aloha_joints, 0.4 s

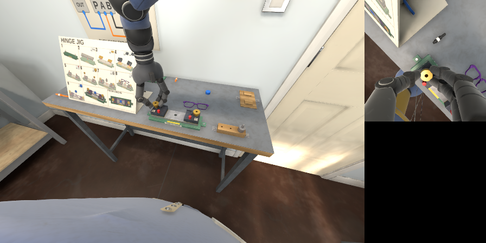R joints 143 -11 -111 109 -41 39 -106, 473 302 79, 0 -1 -100, 80 -59 1, 19, tips 0 -21 176, 15 20 178, -15 20 178. Torso joints 463. Base. Camera 127 29 426, 61 25 -75, 38 -93 0
[2.503, -0.196, -1.940, 1.900, -0.712, 0.683, -1.849, 0.12, 0.000, -0.021, 0.176, 0.015, 0.020, 0.178, -0.015, 0.020, 0.178, 0.463, 0.000, 0.000, 0.000]

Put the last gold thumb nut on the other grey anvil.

[2.407, -0.171, -1.853, 1.883, -0.882, 0.653, -1.076, 0.03, 0.000, -0.010, 0.172, 0.015, 0.011, 0.175, -0.015, 0.011, 0.175, 0.463, 0.000, 0.000, 0.000]
